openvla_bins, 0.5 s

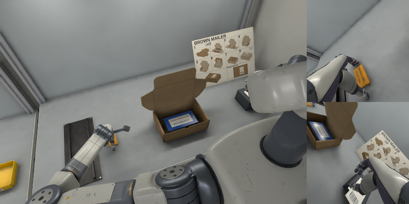R 497 -55 962, 5 67 74, -70 -50 51, 31, tips 15 24 125, 24 70 125, 6 70 125, -10 41 66, -22 39 60. L -215 193 998, 5 68 73, 32 68 -66, 96, tips 15 8 124, 24 -102 126, 6 -103 125, -10 -40 66, -21 -39 60. Base. Camera 868, -5 -68 -74

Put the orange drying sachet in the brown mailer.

128 128 128 128 128 128 83 128 128 128 128 128 128 128 128 128 128 128 128 128 128 128 128 128 128 128 128 128 173 128 114 128 128 140 128 128 140 128 128 128 128 128 128 128 128 128 128
